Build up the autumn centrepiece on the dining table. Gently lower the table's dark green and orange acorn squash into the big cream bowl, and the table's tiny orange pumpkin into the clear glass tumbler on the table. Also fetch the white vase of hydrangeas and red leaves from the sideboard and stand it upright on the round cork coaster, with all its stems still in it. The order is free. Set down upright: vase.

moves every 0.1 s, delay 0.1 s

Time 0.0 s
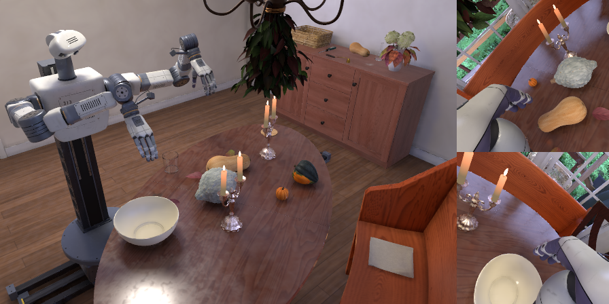C532 R425687552500600500563500423096t515488623i521606624m504606625r487607622l472604602e332658546 L469672664500600500437500577096t515512623i521394624m504394625r487393622l472396602e434682736

hold
R500500500500501499500
R499500499501503498500
R495501497502506496500
R489503494502509494500
R478505489503512492500
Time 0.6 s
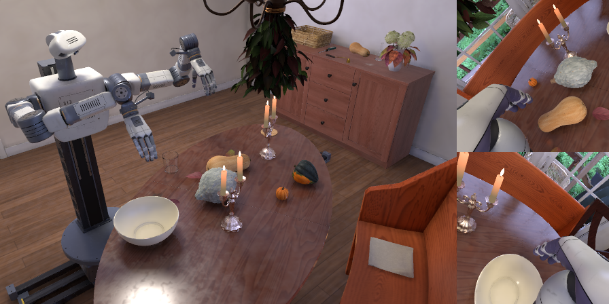C532 R424687552504600501559499419096t515488623i521606624m504606625r487607622l472604602e329659544 L469672664500600500437500577096t515512623i521394624m504394625r487393622l472396602e434682736

R466507483504514491500
R457509478504514491500
R452511475503513492500
R451512474503511493500
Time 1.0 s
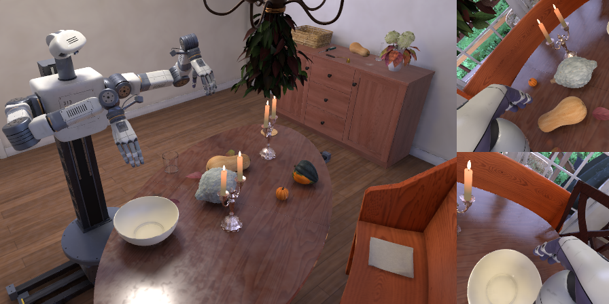C532 R411690545517598504543496410096t515488623i521606624m504606625r487607622l472604602e314664534 L469672664500600500437500577096t515512623i521394624m504394625r487393622l472396602e434682736

R451512475503510494500
R451512475502509494500
R451511475502508495500
R450512474502507496500
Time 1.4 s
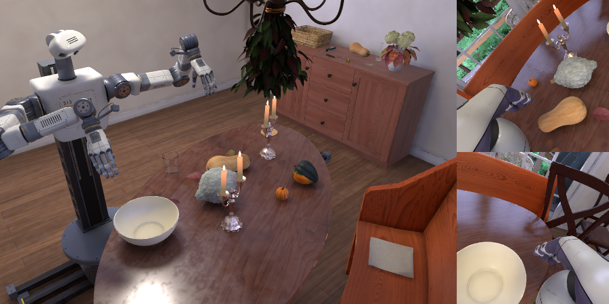C532 R391695535527596504530496405096t515488623i521606624m504606625r487607622l472604602e292670528 L469672664500600500437500577096t515512623i521394624m504394625r487393622l472396602e434682736

R450512474502507496500
R450512474502507496500
R450511474502506496500
R451511475502506496500
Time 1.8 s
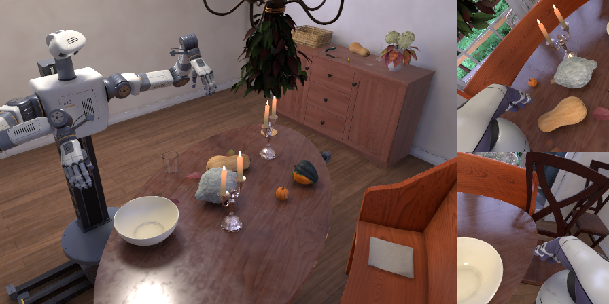C532 R372699524533594504520497402096t515488623i521606624m504606625r487607622l472604602e269675528 L469672664500600500437500577096t515512623i521394624m504394625r487393622l472396602e434682736

R451512475502506496500
R453511476501505497500
R455511477501505497500
R461509480501504498500
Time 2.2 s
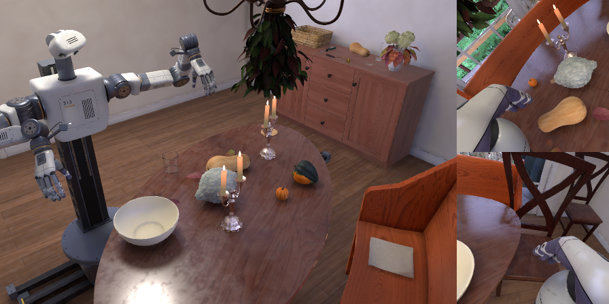C532 R353704515538592503513498401096t515488623i521606624m504606625r487607622l472604602e247678534 L469672664500600500437500577096t515512623i521394624m504394625r487393622l472396602e434682736

R468507484501503498500
R477506488501502499500
R484504491500502499500
R491502495
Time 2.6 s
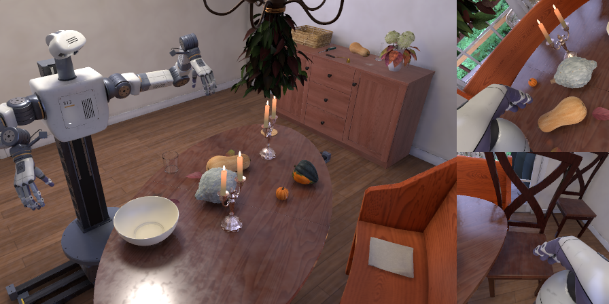C532 R341707509541591503508499400096t515488623i521606624m504606625r487607622l472604602e236678539 L469672664500600500437500577096t515512623i521394624m504394625r487393622l472396602e434682736

R496501498
hold
hold
hold
B500504504
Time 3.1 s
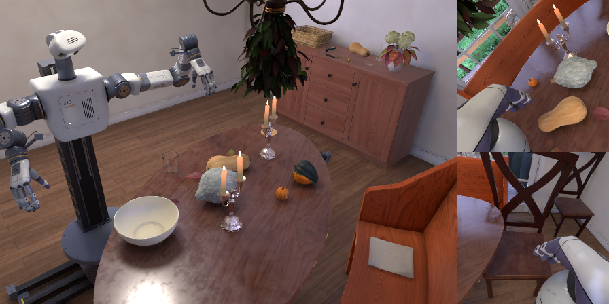C532 R339707508541591502508499400096t515488623i521606624m504606625r487607622l472604602e235678540 L469672664500600500437500577096t515512623i521394624m504394625r487393622l472396602e434682736

B500511509
B500519515
B500527522
B501534528
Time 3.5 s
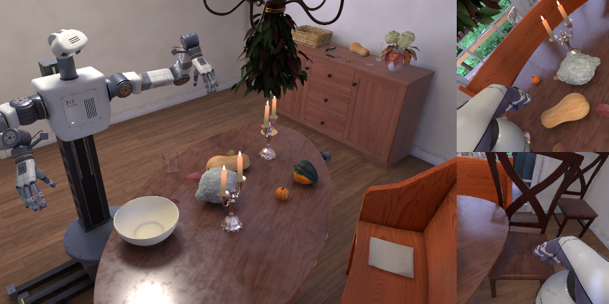C532 R348707512541591503511499401096t515488623i521606624m504606625r487607622l472604602e246678542 L473671672500600500434500575096t515512623i521394624m504394625r487393622l472396602e437682746

B502541533
B503546537
B505552541
B507557545
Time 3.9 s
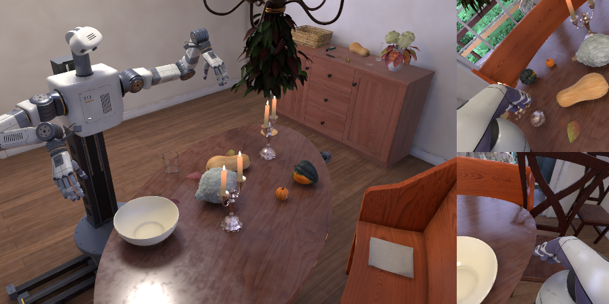C532 R378707528540591508521499402096t515488623i521606624m504606625r487607622l472604602e276678547 L486672700500600500427500568096t515512623i521394624m504394625r487393622l472396602e442682771

B509562549
B512565552
B516567554
B519568555
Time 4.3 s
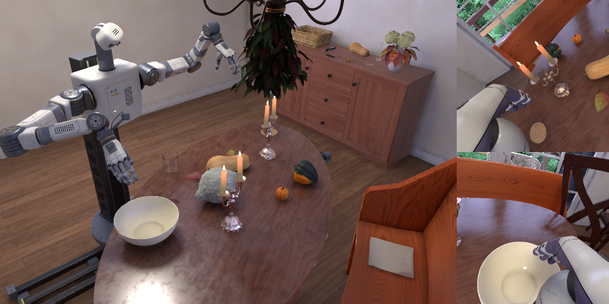C532 R422707554539591513536499407096t515488623i521606624m504606625r487607622l472604602e319678557 L502672741500600500417500556096t515512623i521394624m504394625r487393622l472396602e449683805

B521568555
B524566554
B527564554
B528560552
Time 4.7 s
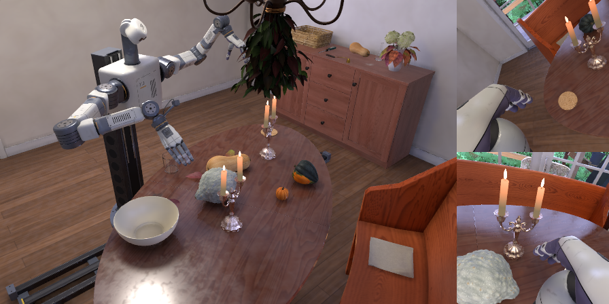C532 R468707588536591520551499414096t515488623i521606624m504606625r487607622l472604602e367678573 L516672785500600500409500542096t515512623i521394624m504394625r487393622l472396602e453683838

B529556550
B530552547
B529547543
B526541539
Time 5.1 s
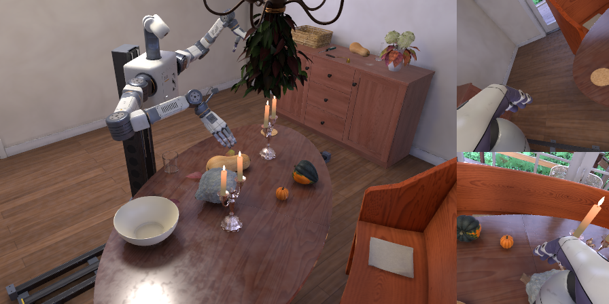C532 R507707620532591525563499422096t515488623i521606624m504606625r487607622l472604602e408678589 L526672822500600500404500528096t515512623i521394624m504394625r487393622l472396602e456683864

B524534535
B522528530
B518523524
B514517518
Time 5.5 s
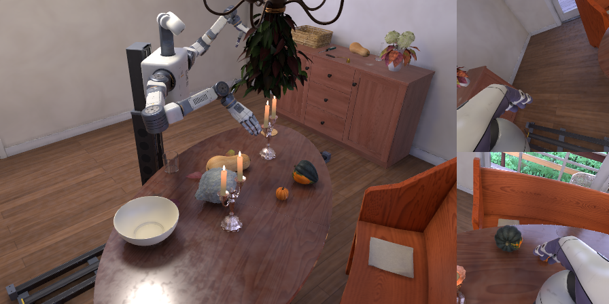C532 R532707643530591528570499429096t515488623i521606624m504606625r487607622l472604602e434678601 L529672846500600500402500518096t515512623i521394624m504394625r487393622l472396602e455682879

B510510511
B505505505
hold
hold
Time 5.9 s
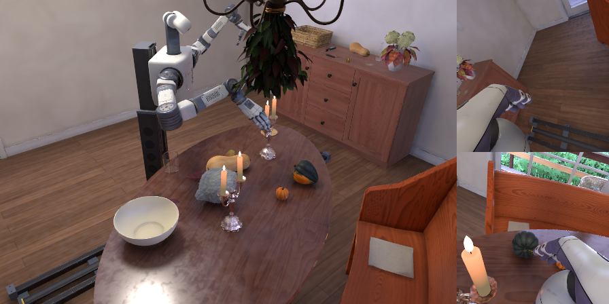C532 R539707649529591529572499431096t515488623i521606624m504606625r487607622l472604602e440678604 L531672853500600500401500515096t515512623i521394624m504394625r487393622l472396602e456682882

hold
hold
hold
hold
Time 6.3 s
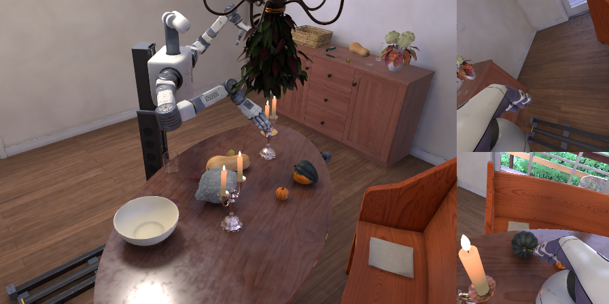C532 R538707649529591529572499431096t515488623i521606624m504606625r487607622l472604602e439678603 L530672852500600500401500515096t515512623i521394624m504394625r487393622l472396602e456682882

hold
hold
Rt500498500i500503499m500501500
Rt500492496i500510495m500506497r500503499l500501499
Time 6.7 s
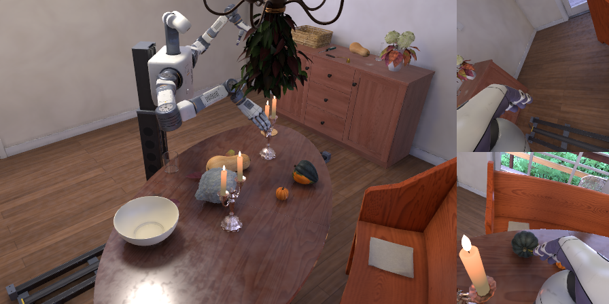C532 R538707649529591529572499431096t515488623i521606624m504606625r487607622l472604602e440678603 L530672852500600500401500515096t515512623i521394624m504394625r487393622l472396602e456682882

Rt499485491i500517489m500513492r500510495l499506496
Rt501481487i500520485m500520486r500516490l498513490
Rt500484488i500514488m500514489r500516488l498516486
Ri500508492m500511491l498514486
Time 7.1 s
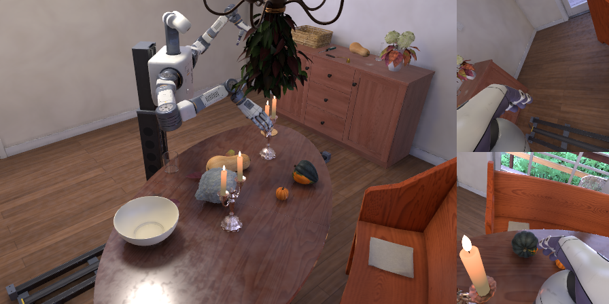C532 R538707649529591529572499431096t515470612i521625612m504623614r487620614l471613596e440678603 L530672852500600500401500515096t515512623i521394624m504394625r487393622l472396602e456682882

Rt497496497r500508493l499509490
Rt498499498r500505495
Rt501500499l499504496
R501502496500501500500t502500499l499503496
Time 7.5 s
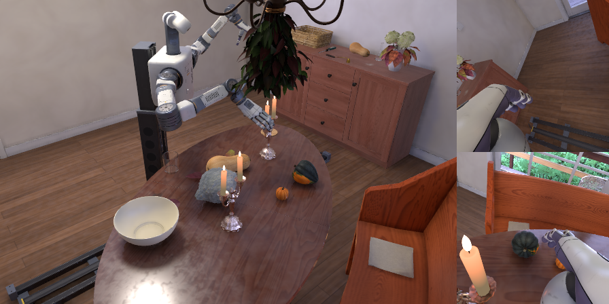C532 R538707649529591529572499431096t513464607i521629607m504631608r487630605l470622587e440678603 L530672852500600500401500515096t515512623i521394624m504394625r487393622l472396602e456682882

R502504489500503501500
R506508479501506501500
R512512470501509502500
R520516464502512503500
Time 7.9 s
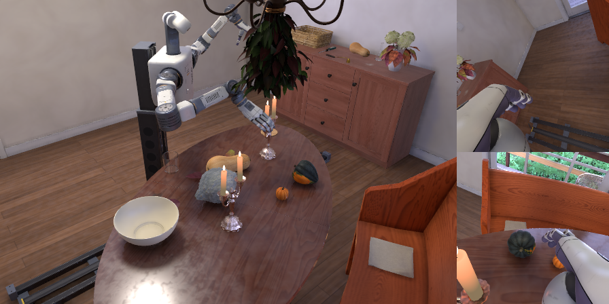C532 R540709643530591528568500427096t515464606i521630607m504631608r487630604l469625583e439679603 L530672852500600500401500515096t515512623i521394624m504394625r487393622l472396602e456682882

R528518462502514503500
R536518464502516503500
R541518468501517503500
R545518474501517503500
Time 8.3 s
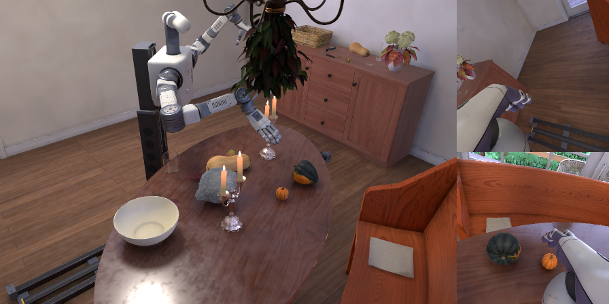C532 R552716629531592525553505415096t515464606i521630607m504631608r487630604l469625583e449681606 L530672852500600500401500515096t515512623i521394624m504394625r487393622l472396602e456682882

R547519479501517503500
R549521483502517503500
R549523487502518504500
R545523490501518504500
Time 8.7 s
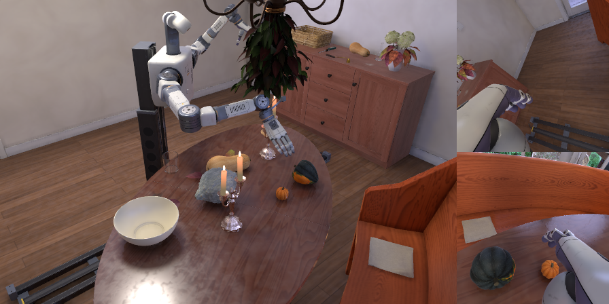C532 R570724620531593520532510406096t515464606i521630607m504631608r487630604l469625583e469685615 L530672852500600500401500515096t515512623i521394624m504394625r487393622l472396602e456682882

R541524494501517503500
R531522496501514502500
R522520498501512502500
R513515498500509501500
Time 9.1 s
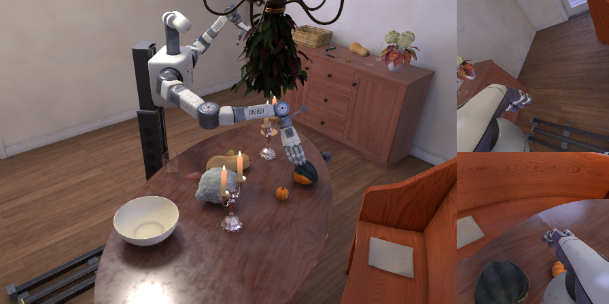C532 R585733617531594516511513401096t515464606i521630607m504631608r487630604l469625583e485687628 L530672852500600500401500515096t515512623i521394624m504394625r487393622l472396602e456682882

R507511499500506501500
R503506499
R501503500500501500500
hold
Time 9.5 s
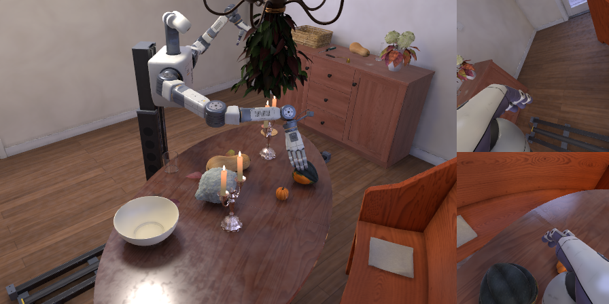C532 R587737616530594514504514401096t515464606i521630607m504631608r487630604l469625583e488688631 L530672852500600500401500515096t515512623i521394624m504394625r487393622l472396602e456682882

hold
hold
R503507501
R505514502
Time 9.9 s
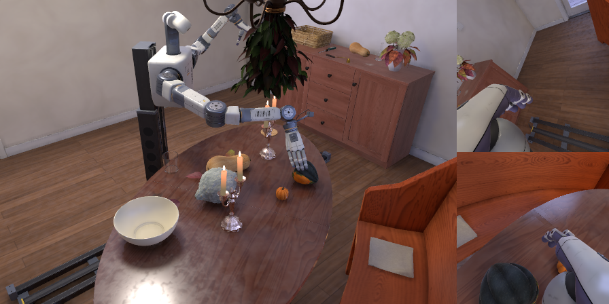C532 R587737617531594514503514401096t515464606i521630607m504631608r487630604l469625583e488688631 L530672852500600500401500515096t515512623i521394624m504394625r487393622l472396602e456682882

R508523503
R508525503
R508526504
R507523504
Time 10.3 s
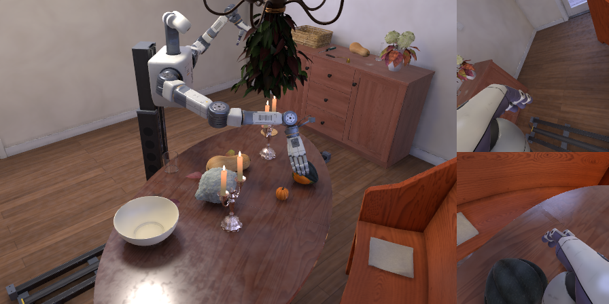C532 R591747618530594514503514401096t515464606i521630607m504631608r487630604l469625583e491692637 L530672852500600500401500515096t515512623i521394624m504394625r487393622l472396602e456682882

R507521504
R507520503
R506517502
R504513502
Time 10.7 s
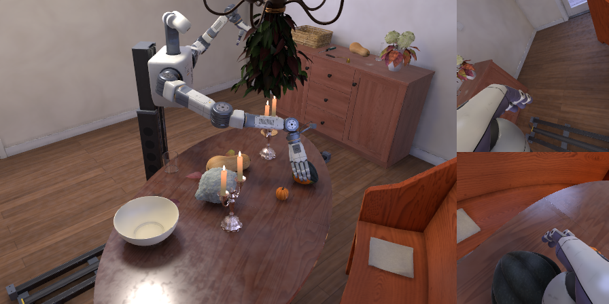C532 R593755619530594514504514401096t515464606i521630607m504631608r487630604l469625583e495695643 L530672852500600500401500515096t515512623i521394624m504394625r487393622l472396602e456682882

R502507501
hold
R500500500
hold
hold
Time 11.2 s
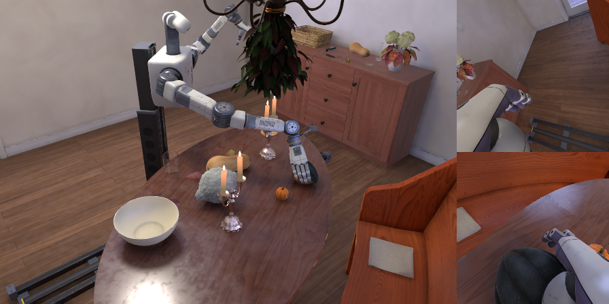C532 R594757619531594514503514401096t515464606i521630607m504631608r487630604l469625583e496696644 L530672852500600500401500515096t515512623i521394624m504394625r487393622l472396602e456682882

Rt500504505i500495505m500494505r500495505l501496505
hold
Rt500504504i500495504m500494504
Rt500503502i500494504m500495504r500495504l501498503
Rt500503502i500495504m500495504r500495504l501498503
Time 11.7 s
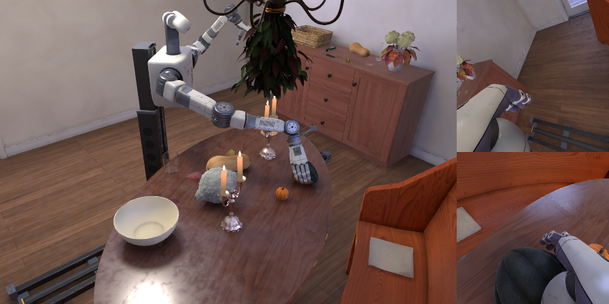C532 R594757619531594514503514401096t515468611i521624612m504624613r487625609l470621588e496696644 L530672852500600500401500515096t515512623i521394624m504394625r487393622l472396602e456682882

Rt500503502i500496504m500496504r500495504l501496504
Rt500503502i500496503m500495504r500495504l501495505
Rt500503502i500494504m500495504r500495504l501496504
Rt500503502i500494504m500494504r500494504l501496504
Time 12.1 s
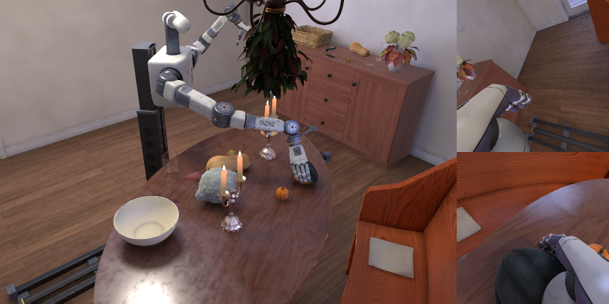C532 R594757619531594514503514401096t515472614i521619616m504619618r487620614l471617592e496696644 L530672852500600500401500515096t515512623i521394624m504394625r487393622l472396602e456682882

Rt500503502i500495503m500494503r500494504l500495504
Rt500504502i500494503m500494503r500494503l500495504
Rt500504502i500494503m500494503r500494503l500495503
Rt500505503i500496503m500499500r500494503l500495503
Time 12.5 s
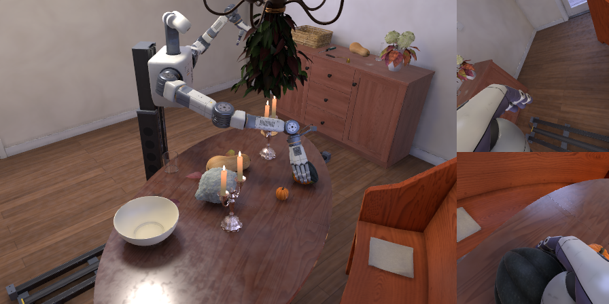C532 R594757619531594514503514401096t515477617i521611621m504611623r488611619l472610598e496696644 L530672852500600500401500515096t515512623i521394624m504394625r487393622l472396602e456682882

Ri500501499m500501499r500495502l500495503
Rt500504502r500495501l500496503
Rt500505503r500495500
Rt500503502i500501500r500501500l500499501
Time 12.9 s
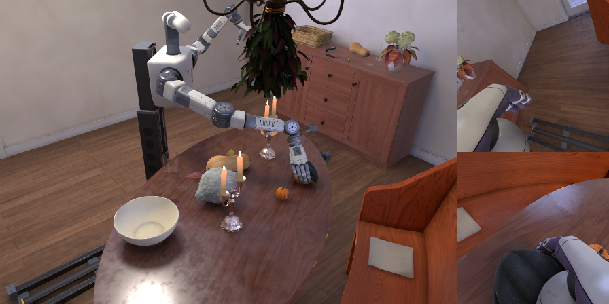C532 R594757619531594514503514401096t515482620i521610621m504611623r488605622l472604602e496696644 L530672852500600500401500515096t515512623i521394624m504394625r487393622l472396602e456682882

Rt500514504i500493503m500496501
Rt500530505i500485505m500491502
Rt501541503i499479505m500487502r500493502
Rt500538503
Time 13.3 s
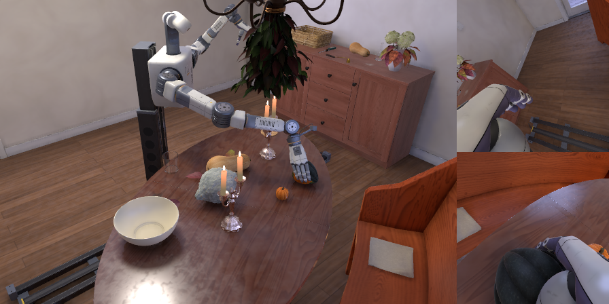C532 R594757620531594514504514401096t516487622i521610622m504611623r487607622l472604602e496696644 L530672852500600500401500515096t515512623i521394624m504394625r487393622l472396602e456682882

Rt500539502i499477505m500485502l500499501
hold
Rt499539502r501493502
hold
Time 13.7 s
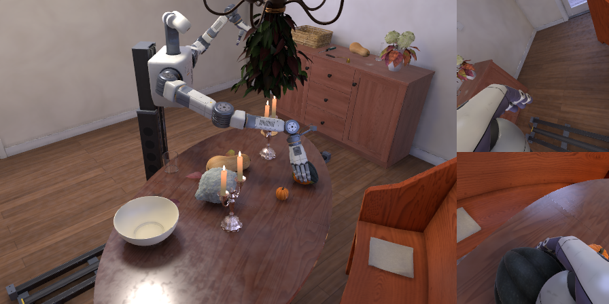C532 R594757619531594514503514401096t518488623i521610622m503611623r487607622l472602604e495696644 L530672852500600500401500515096t515512623i521394624m504394625r487393622l472396602e456682882

R501501501t497538502i499476506m501484503
R501497501
R500491501t495537502m501483503
R497483500500501500500
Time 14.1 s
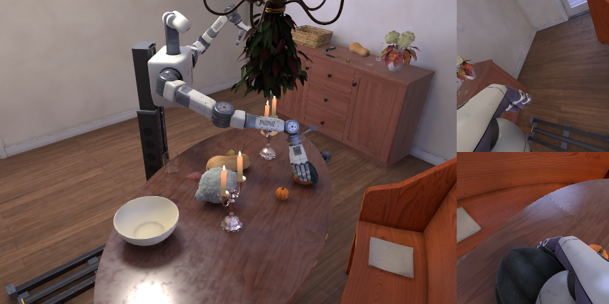C532 R594756619530594514503514401096t517488623i521611622m503613623r487608622l472602604e495695644 L530672852500600500401500515096t515512623i521394624m504394625r487393622l472396602e456682882

R491474497i499474506r502491502
R480468493499502499500
R470464490499502500500
R461463486500502500500
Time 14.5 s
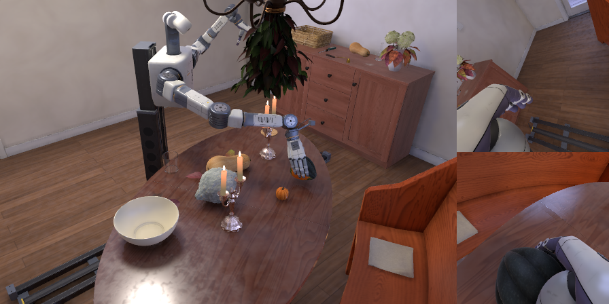C532 R587746617531594512501513401096t516488623i521611622m503613623r487608622l472602604e488692633 L530672852500600500401500515096t515512623i521394624m504394625r487393622l472396602e456682882

R456463484500502500500t496536502r502490502
R452467482
R451468481500501500500
R450471480500501500500
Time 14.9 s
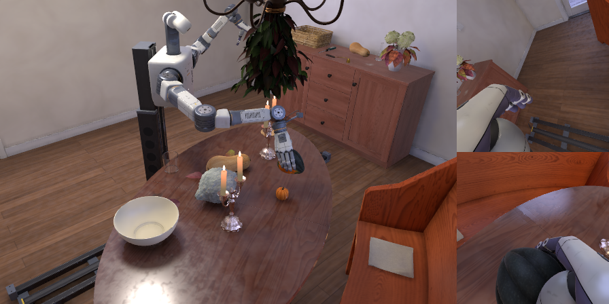C532 R569733610532594512499513401096t515488623i521611622m503613623r487608621l472602604e472687617 L530672852500600500401500515096t515512623i521394624m504394625r487393622l472396602e456682882

R449472480500502500500
R449473479
R449474478500501500500
R448476477500501500500
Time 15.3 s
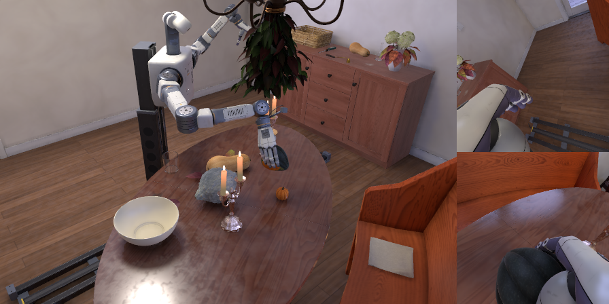C532 R550724602532594511497513401096t515488623i521611622m503613623r487608621l472602604e453682607 L530672852500600500401500515096t515512623i521394624m504394625r487393622l472396602e456682882

R448478477
R448480477500501500500
R448481476500501501500
R448482476500502501500m502482503r502489502
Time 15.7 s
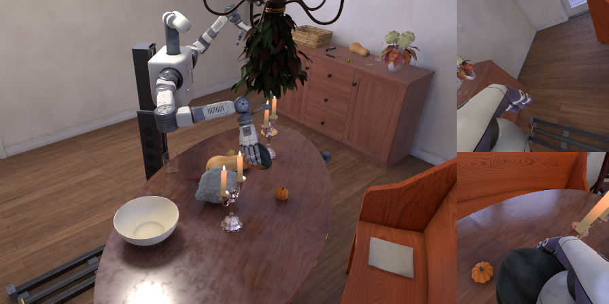C532 R529717593532594510495512401096t515488623i521611622m503613623r487608621l472602604e432678603 L530672852500600500401500515096t515512623i521394624m504394625r487393622l472396602e456682882

R448483475
R448485475500501500500
R448487474500501500500
R448488474
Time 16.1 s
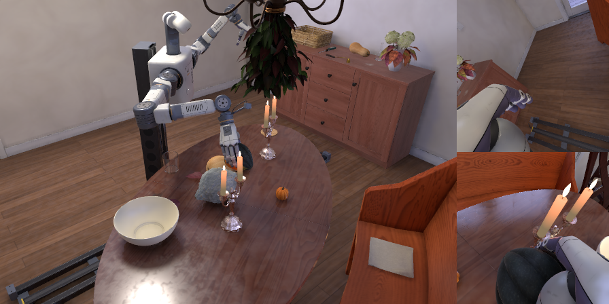C532 R509711583532594510493513401096t515488623i522611622m504613623r487608621l472602604e411674603 L530672852500600500401500515096t515512623i521394624m504394625r487393622l472396602e456682882

R448489473500501500500e452494511
R448491473500502500500t497535502m501482502r502490502
R448493472
R448494472499502500500
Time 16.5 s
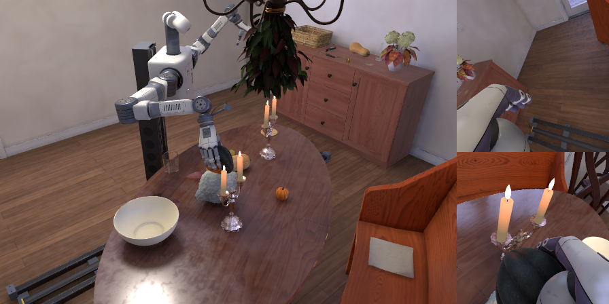C532 R488709572533594510491513401096t515488623i522611622m504613623r487608621l472602604e393672609 L530672852500600500401500515096t515512623i521394624m504394625r487393622l472396602e456682882

R449496471e463497518
R449498471e467498518
R449500470499502500500e470499518
R449502469e474500517
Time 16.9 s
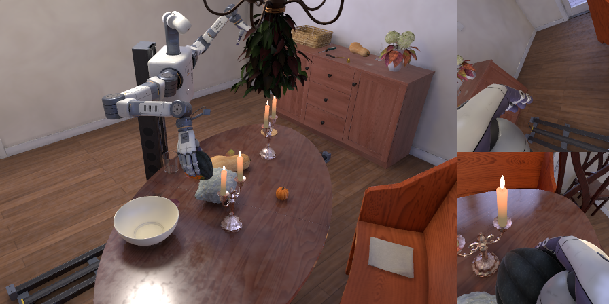C532 R468709560533594508490512401096t515488623i522611622m504612623r487608621l472602604e379670616 L530672852500600500401500515096t515512623i521394624m504394625r487393622l472396602e456682882

R450504469500502501500e477501516
R451507469500502500500t498534502i497474505r503489503e481503514
R453510469499502500500e484504512
R454514468499502500500e489504509
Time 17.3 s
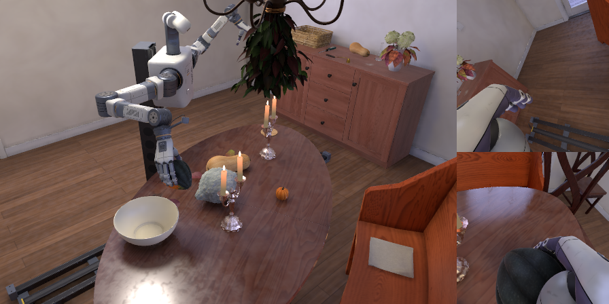C532 R448712547533594508487512402096t515488623i521610622m504612623r487608621l472602604e371672622 L530672852500600500401500515096t515512623i521394624m504394625r487393622l472396602e456682882

R455517468e493505505
R458522470499502500500e495508504
R462524473499503500500e497509502
R469529478
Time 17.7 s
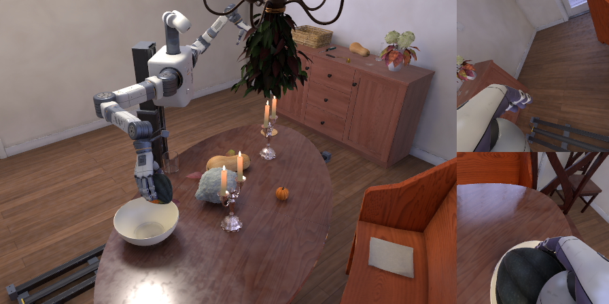C532 R431722535534594506485512402096t515488623i521610622m504612623r487608621l472602604e369675623 L530672852500600500401500515096t515512623i521394624m504394625r487393622l472396602e456683882

R478527482499502500500
R486525488499502500500
R491521493
R495515497
